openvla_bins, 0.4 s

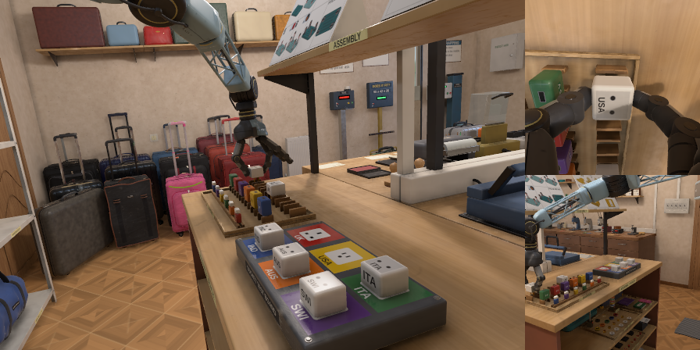R -25 -22 1167, 14 97 22, 94 -20 27, 40, tips 0 -34 176, 30 123 158, 0 30 178, -30 122 158. Camera 304, -9 -97 -21

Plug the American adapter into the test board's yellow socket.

135 96 79 128 128 128 39 128 142 119 128 121 133 128 109 112 128 120 133
